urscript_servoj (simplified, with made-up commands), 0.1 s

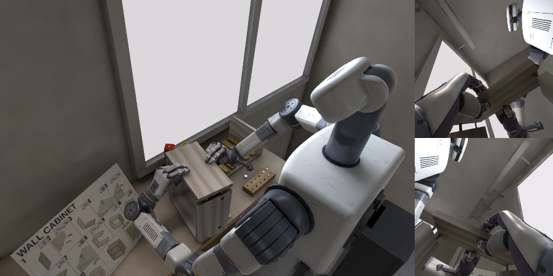R joints 68 28 -122 73 -131 -90 -153, 462 -5 273, -10 100 2, 1 -2 100, 10, tips 16 34 124, 24 59 126, 7 60 125, -10 43 56, -22 42 51. L joints 20 11 -6 67 138 -96 -89, 485 93 274, -12 -99 -2, 0 2 -100, 10, tips 15 -33 125, 24 -58 125, 6 -58 126, -10 -43 56, -22 -42 51. Torso joints 919. Base. Camera -71 545 1031, 54 -55 -64, -69 -73 4
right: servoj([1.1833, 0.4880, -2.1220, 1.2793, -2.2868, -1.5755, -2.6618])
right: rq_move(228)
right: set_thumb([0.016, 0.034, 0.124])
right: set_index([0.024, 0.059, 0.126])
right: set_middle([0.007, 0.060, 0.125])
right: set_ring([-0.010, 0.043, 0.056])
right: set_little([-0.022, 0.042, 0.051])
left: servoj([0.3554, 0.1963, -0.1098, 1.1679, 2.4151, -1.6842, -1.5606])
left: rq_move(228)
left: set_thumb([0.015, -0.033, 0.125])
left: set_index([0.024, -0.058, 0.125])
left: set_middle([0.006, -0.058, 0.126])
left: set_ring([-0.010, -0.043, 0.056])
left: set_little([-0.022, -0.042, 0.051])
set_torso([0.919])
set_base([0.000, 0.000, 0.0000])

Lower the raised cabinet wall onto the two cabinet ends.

right: servoj([1.1531, 0.4960, -2.0778, 1.2689, -2.3208, -1.5624, -2.6454])
right: rq_move(255)
right: set_thumb([0.020, 0.060, 0.114])
right: set_index([0.022, 0.045, 0.121])
right: set_middle([0.006, 0.050, 0.120])
right: set_little([-0.021, 0.041, 0.051])
left: servoj([0.3563, 0.1958, -0.1111, 1.1598, 2.4124, -1.6896, -1.5671])
left: rq_move(255)
left: set_thumb([0.018, -0.060, 0.114])
left: set_index([0.021, -0.045, 0.120])
left: set_middle([0.006, -0.046, 0.120])
left: set_ring([-0.010, -0.044, 0.056])
left: set_little([-0.021, -0.041, 0.052])
set_base([0.000, 0.000, 0.0002])
